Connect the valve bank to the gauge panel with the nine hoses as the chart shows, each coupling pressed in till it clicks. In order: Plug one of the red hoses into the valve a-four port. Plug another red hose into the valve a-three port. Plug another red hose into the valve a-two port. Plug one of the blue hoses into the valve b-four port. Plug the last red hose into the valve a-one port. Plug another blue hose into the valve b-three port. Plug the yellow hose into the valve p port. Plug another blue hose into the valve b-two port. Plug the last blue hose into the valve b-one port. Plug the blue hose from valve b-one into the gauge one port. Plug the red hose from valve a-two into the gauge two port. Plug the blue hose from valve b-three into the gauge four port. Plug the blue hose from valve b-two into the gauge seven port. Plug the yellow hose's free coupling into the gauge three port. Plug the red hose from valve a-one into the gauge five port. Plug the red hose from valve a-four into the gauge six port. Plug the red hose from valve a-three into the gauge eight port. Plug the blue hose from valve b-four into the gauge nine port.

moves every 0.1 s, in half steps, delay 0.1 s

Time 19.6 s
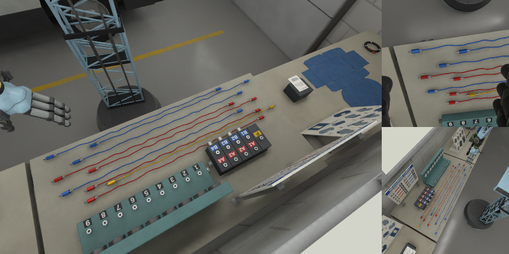C564 R376649324500600499596500529152t500408676i530590678m500590678r470590678e373473370

hold
Ri500503499r500503499
Ri500513494r500513494
Ri500520490r500520490
Ri500528482r500528482
Ri500522485r500522485
Ri500515489r500515489
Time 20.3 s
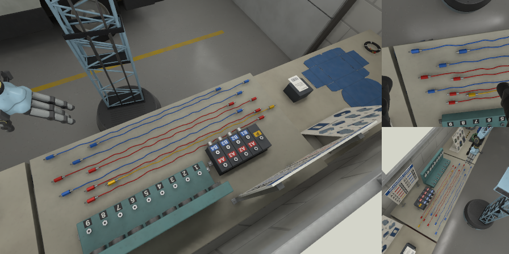C564 R376649324500600499596500529152t500407676i530618663m500590678r470618663e373473370

Ri500507494r500507494
hold
Ri500502498r500502498
Ri500504496r500504496 B499500502
B498500508
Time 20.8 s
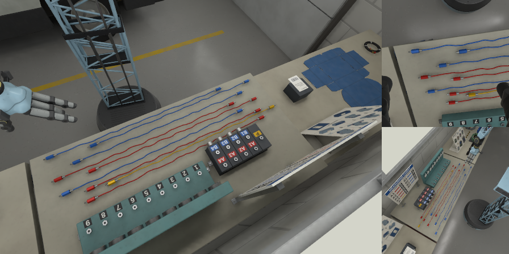C564 R376649324500600499596500529152t500407676i530622660m500590678r470622660e373473370

B496500516
Ri500503497r500503497 B493500525
B491500534
R502500502i500503497r500503497 B489500542
B487499549
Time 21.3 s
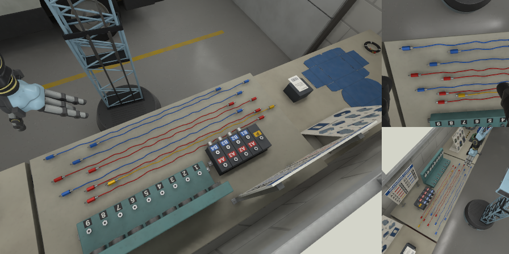C564 R389649328500600500593500538152t500407676i530621660m500590678r470621660e382473374

R504500500 B484499556
Ri500503497r500503497 B483499562
B482499567
B480499573
Ri500503497r500503497 B479498578
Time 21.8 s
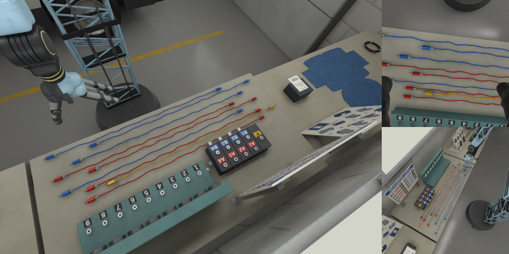C564 R418649342500600500582500557152t500407676i530620661m500590678r470620661e401473385

B478498581
Ri500503497r500503497 B477498583
R500500500i500503497r500503497 B476498583
Ri500503497r500503497 B477498585
Ri500506494r500507494 B477498585
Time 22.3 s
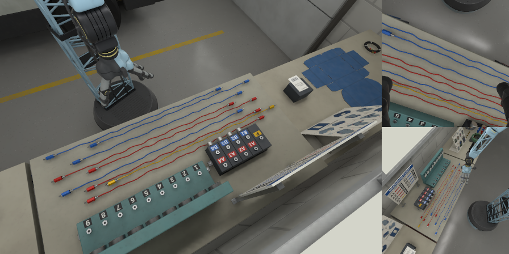C564 R451649370501600500562500578152t500407676i530618663m500590678r470618663e422473406

B477498584
B477498582
Rr500503497 B478498579
B479498576
R500500500 B481498571
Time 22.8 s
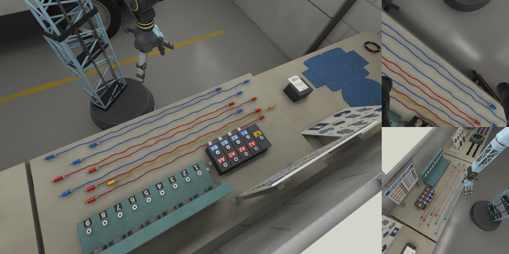C564 R473649405500600500538500592152t500407676i530619662m500590678r470624657e435473432

B482499566
B484499560
B485499554
B487499548
R500500498 B489499539
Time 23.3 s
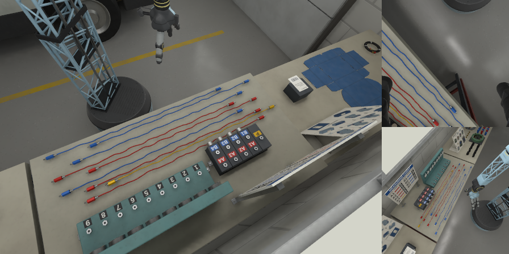C564 R483649433501600500519500598152t500407676i530619662m500590678r470625657e440473452

B492499531
B494499523
R500500498 B496499515
R498500498 B500499506
B507499495
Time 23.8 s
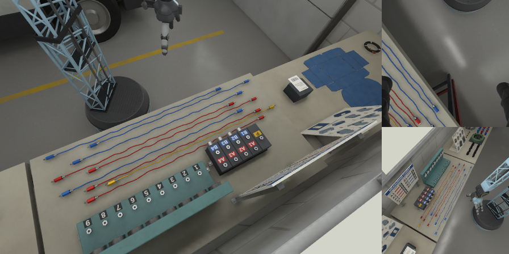C564 R484648443501600500512500599152t500407676i530619662m500590678r470625657e441473459

B518499485
B531499475
R504502496 B543498467
B553498458
B561497451
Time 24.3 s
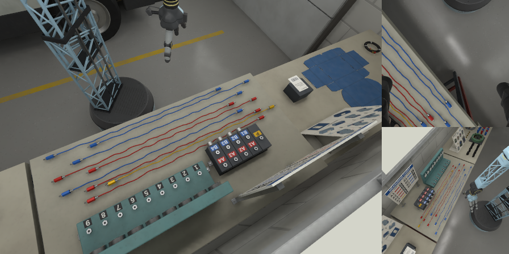C564 R493648426501600500522500598152t500407676i530619662m500590678r470625657e451473446

B567497445
R500502496 B570496441
B571496440
B570496441
B566497445
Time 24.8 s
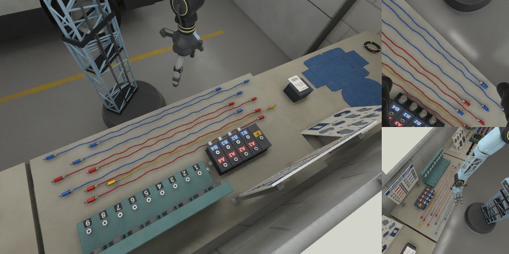C564 R507649389501600500542500591152t500407676i530619662m500590678r470625657e470473417

B559498451
B549498458
B539499466
B527499477
R500498504 B514500489
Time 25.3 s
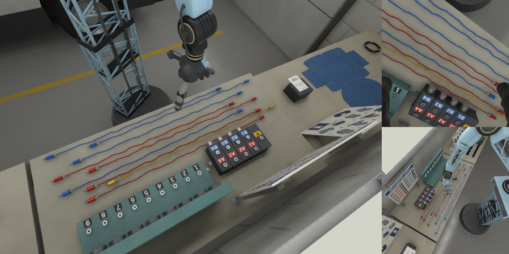C564 R512649362501600500554500584152t500407676i530619662m500590678r470625657e479473396

R502498506
hold
hold
hold
hold
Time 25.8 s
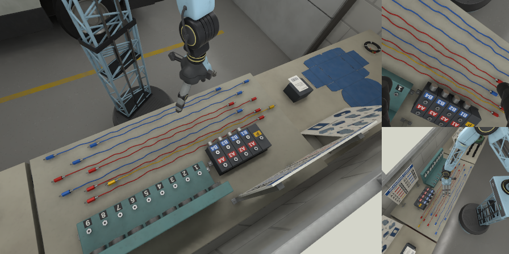C564 R513649362501600500554500584152t500407676i530619662m500590678r470625657e480473395

hold
hold
hold
hold
hold
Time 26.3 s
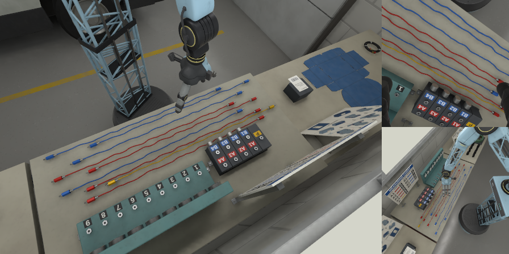C564 R513649362501600500554500584152t500407676i530619662m500590678r470625657e480473395

R518500504500498500500t500502500m500498500
R538502506500492500500t500506500m500494500
R568506509500482500500t500509500m500491500
R586506511502474500500t500510500m500490500
R600508513504466500500t500510499m500490499
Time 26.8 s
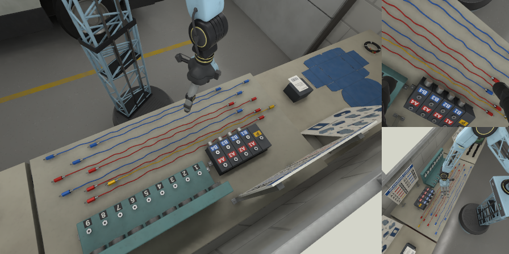C564 R524649364501600500545499589141t500416676i530619662m500581679r470625657e485476396

R606508513504462500500t500509499m500490499
R610508513504460500500t500507500m500490500
R612508515506462500500t500506500m500490500
R614508515506462498500t500506500m500489500
R614508515504462498500t500507500m500488500e544548496
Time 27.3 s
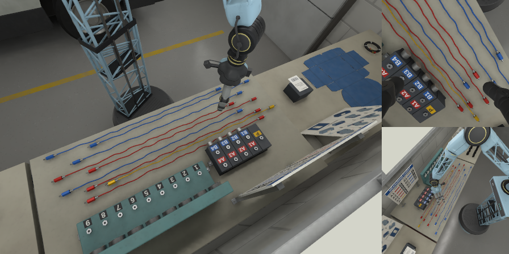C564 R551651367499600505513495599114t500427676i530619662m500565678r470625657e495486394

R616508515504462498500t500508500m500488500e548550500
R618510517504464498500t500508499m500488500
R618510515504466496500t500509499m500488499
R616510515502466496500t500509500m500488494
R614508515502468494500t500509500m500489489
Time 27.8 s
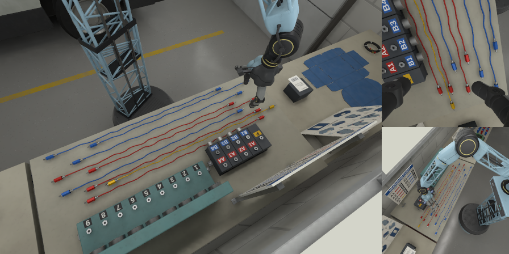C564 R580653371498600508481492598085t500438676i530619662m500546676r470625657e507501393

R616508517502468494500t500510500m500489485
R610508515500472494500t500510500m500490488
R602508513500478494500t500509498m500490493
R582506513500488494500t500510493m500490497
R560504509498496494500t500511488m500494499
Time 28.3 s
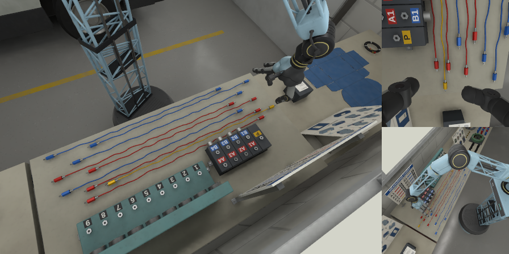C564 R607655375500600509461491592054t500452674i530619662m500529661r470625657e518517395

R540502506t500511484m500494499
R524500502t500510488m500495500
R512500500t500509493
Rt500508498m500497500
R500500502t500507500
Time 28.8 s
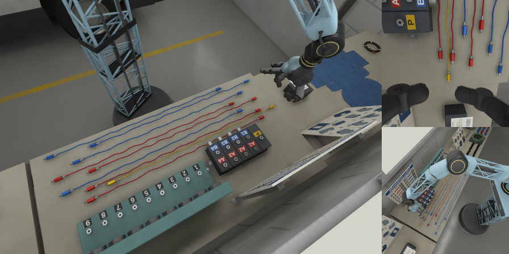C564 R613656376502600508460493592031t500468657i530619662m500522660r470625657e520521397

Rt500506501
Rt500506500
R500502498t500504498i500505496m500493497r500497502
R500510500t500501500i500506495m500499500r500501500e502510502
R500522500t500501499m500498499r500501500e500522502
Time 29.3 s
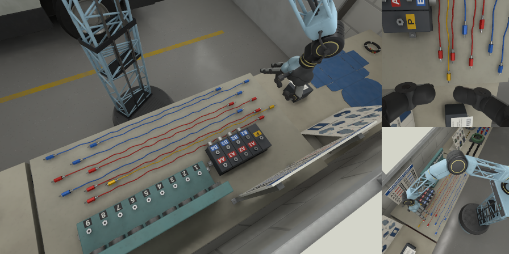C564 R613656376502600508460493592020t500475657i530621660m500518659r470623658e521521397

R500536500t500501501m500503502e500536502
R500546498m500503501e500544500
R498554500e502550500
R498554500r500501499e502550500
R500550500e500548500
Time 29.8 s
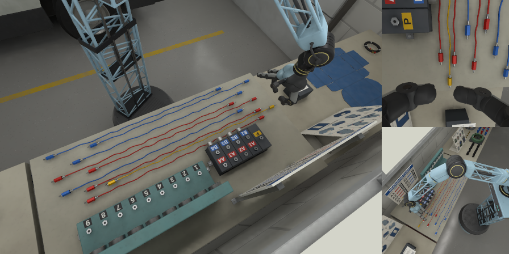C564 R613668376502600508460493592023t500476658i530624657m500522660r470623658e521532397

R500544500e500544500
R500540500e498542500
R498546500e500546500
R500546500e500548500
R500548500e500548500
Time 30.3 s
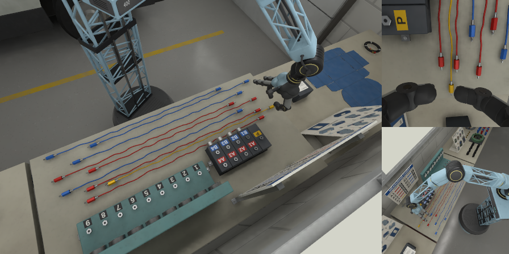C564 R613680376502600508460493592023t500476658i530624657m500522660r470623658e521544397

R500544500e500546500
R498544500e500546500
R500546500e500548500
R500550500e500550500
R500550500e500550500
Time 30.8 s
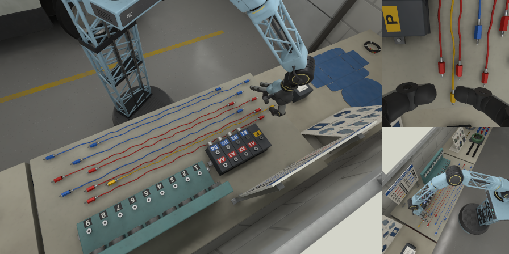C564 R613691376502600508460493592023t500476658i530624657m500522660r470623658e521556397

R500550500e500550500
R500544500e500546500
R500536500e498540500
R500524500e496528500
Re498514500
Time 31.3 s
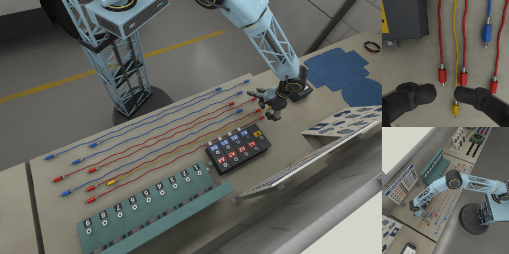C564 R613702376502600508460493592023t500476658i530624657m500522660r470623658e521566397

hold
hold
hold
hold
hold
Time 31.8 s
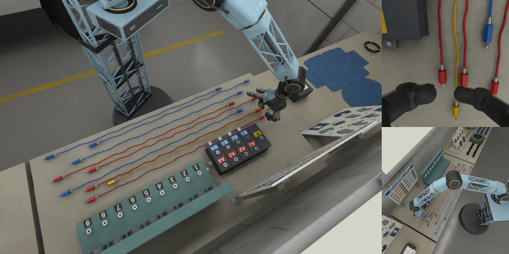C564 R613702376502600508460493592023t500476658i530624657m500522660r470623658e521566397

R496516498500498500500
R494534496500494500500
R492558494500490500500
R494566494500490500500
R494568496500492500500
R496556498500496498500
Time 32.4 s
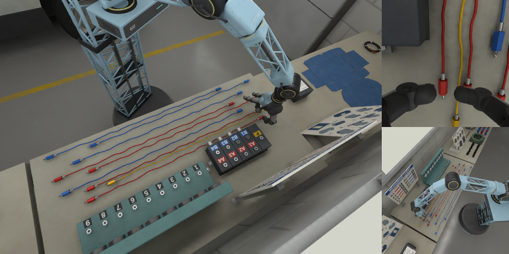C564 R611713375501600509455493589023t500476658i530624657m500522660r470623658e522576395

R498542500500498498500
R498526500
R500512500
R500506500
hold
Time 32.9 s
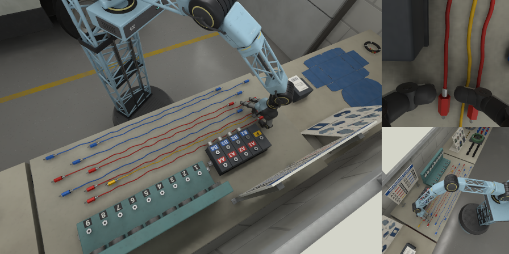C564 R611721375502600509454493588023t500476658i530624657m500522660r470623658e523580394

R500500500
hold
Rt500504500m500496500
Rt500505500m500495500
Rt500505500m500495500
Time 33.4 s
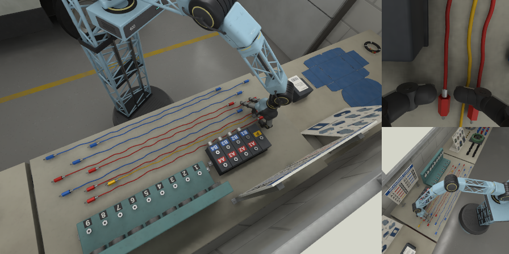C564 R611721375502600509454493588018t500478658i530624657m500519660r470623658e523580394

Rt500504500m500495500
Rt500503500m500495500
Rt500503500m500495500
Rt500504500m500495500
Rt500504500m500495500
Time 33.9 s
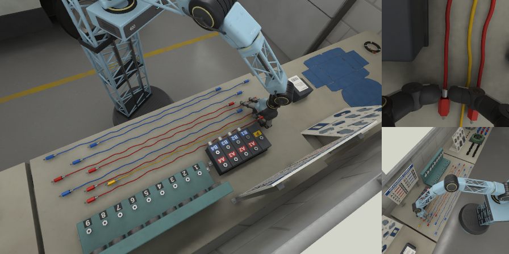C564 R611721375502600509454493588006t500483658i530624657m500512660r470623658e523580394

Rt500504500m500495500
Rt500505500m500496500
R500490500t500500499m500499499
R498474500t500507494i500498501m500486491r500499500
R494452496496498502500t500515488i500495504m500474480r500496503
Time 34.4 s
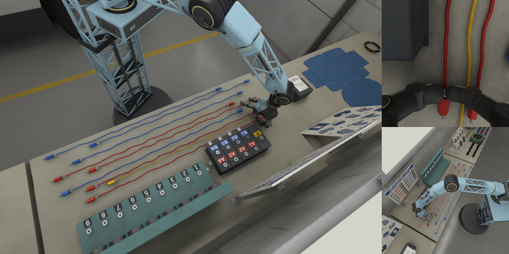C564 R611719375502600509454493588001t500485658i530624658m500509661r470623659e522579394

R490432494488494504500t500522484i500492506m500467472r500493506
R486428494480488508500i500492506r500493505
R486438494472486512500t500523483i500492506m500466472r500495504
R484450492468486516500t500524482i500492505m500467473r500495503
R484456492466486518500i500492505m500468474r500493504
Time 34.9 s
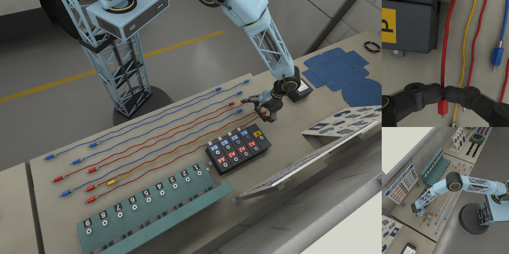C564 R608704373495599491446505584000t500487659i530613666m500503657r470611668e525563405

R480456490466486518500t500523483i500492505m500472478r500495503
R478458490464484518500i500492505r500493504
R476460488464486516500i500492505r500493504
R476464488464486516500i500492504
R472464484464486516500i500491504m500471477r500495502
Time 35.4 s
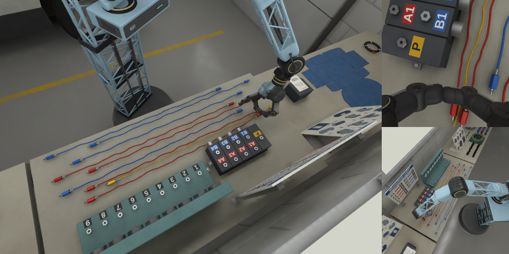C564 R602694369485591462434519573000t500487658i530601673m500504657r470601674e531554423

R468468482464486516500i500494503
R466468480464486516500t500521484i500493503m500473479r500495502
R464472480464486516500t500517487i500491504m500478483r500491504
R464474480464484516500t500513490i500491503m500483488r500491504
R462476478464484516500t500510492i500491503m500488492r500491504
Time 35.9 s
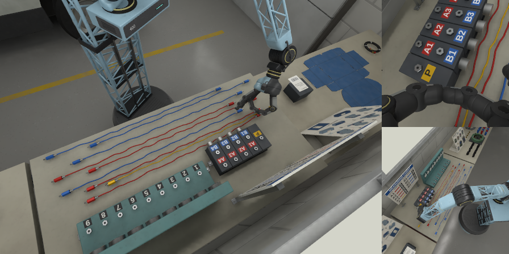C564 R593686364481574436423529556000t500487658i530589679m500504657r470592678e535550440

R458478478464484516500t500506495i500491503m500494496r500491503
R456480476464484516500t500502497i500491503m500500499r500491503e525518580
R456482474464482518500t500498499i500500501m500504502r500497501
R456484472466482518500i500514495m500504502r500511496
R452486472466480516500t500499499i500521492r500519492
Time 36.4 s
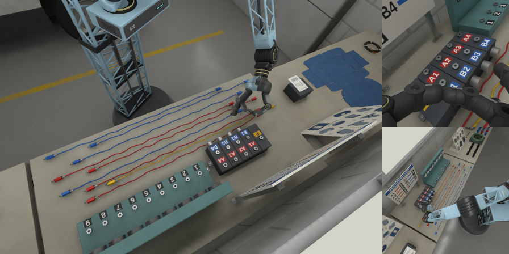C564 R583681357484550415412531535000t500485658i530584681m500507658r470585680e540553458

R450488470468480516500t500503497i500522490m500496498r500521490
R448488470468478516500t500513492i500515492m500482488r500515492
R450488466470478518500t500520486i500506497m500472477r500506497
R446490464472476518500t500518488i500494503m500475480r500493503
R444490462472474518500t500513491i500492504m500480485
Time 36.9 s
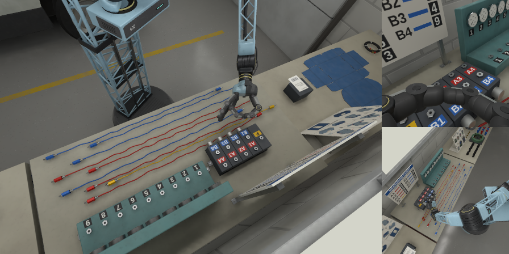C564 R571677349496526403403523510000t500489655i530604672m500505656r470604672e545563472

R440492459474472518500t500509494i500491504m500485489r500491504
R438492455476472518500t500505496i500491504m500490493r500491504
R436492449480472518500t500501498i500491504m500496497r500491504e516562496
R433492441482470518500t500498500i500491504m500501500r500491504e514558472
R435496429484468516500t500495502i500492503m500506503r500493503e514558448
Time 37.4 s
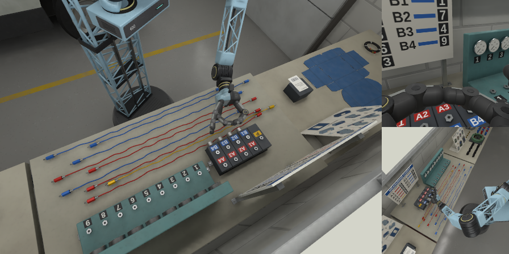C564 R556675337517508402402507483000t500486655i530590678m500506656r470589678e549577474

R441500415488466514500i500505498r500505498e509562418
R463506402492470510500t500492502i500537478m500510503r500537478e505560404
R491516394494480502500t500498501m500504502
R517524398496490498500t500501501
R529530412
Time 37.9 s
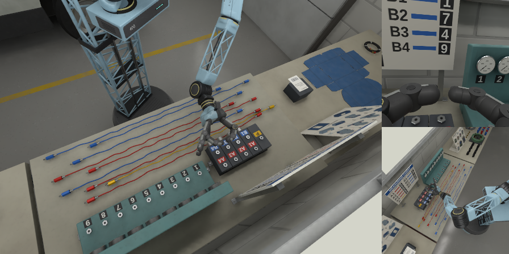C564 R550677313536503407407500464010t500481657i530622659m500514660r470622659e550592454

R527530434t500503501m500498501
R520530458t500503500m500498500
R512526478t500503500m500497500
R506522492t500503500m500496500
R500514498t500503500m500496500
